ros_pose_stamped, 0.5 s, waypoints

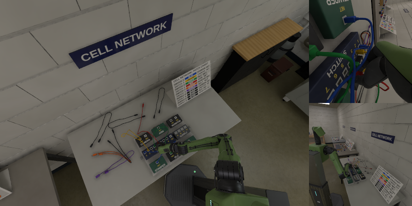R 394 -328 937, 45 -56 -69, 76 64 -2, 2, tips 16 36 124, 16 61 125, 7 45 63, -10 43 56. Base. Camera 429 -131 2116, 3 -42 -91, -99 -12 2
pose: {position: {x: 0.3941, y: -0.3284, z: 0.9370}, orientation: {x: 0.384, y: 0.836, z: -0.175, w: 0.352}}
gripper: {position: 0.0020}
thumb: {thumb_x: 0.0161, thumb_y: 0.0359, thumb_z: 0.1239}
index: {index_x: 0.0159, index_y: 0.0607, index_z: 0.1248}
middle: {middle_x: 0.0069, middle_y: 0.0451, middle_z: 0.0627}
ring: {ring_x: -0.0100, ring_y: 0.0430, ring_z: 0.0556}
base: {forward: 0.0000, left: 0.0000, turn_left: 0.000}

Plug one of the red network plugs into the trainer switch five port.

pose: {position: {x: 0.3951, y: -0.3278, z: 0.9303}, orientation: {x: 0.384, y: 0.835, z: -0.175, w: 0.353}}
gripper: {position: 0.0000}
thumb: {thumb_x: 0.0164, thumb_y: 0.0478, thumb_z: 0.1200}
index: {index_x: 0.0174, index_y: 0.0487, index_z: 0.1209}
middle: {middle_x: 0.0068, middle_y: 0.0452, middle_z: 0.0622}
ring: {ring_x: -0.0100, ring_y: 0.0425, ring_z: 0.0558}
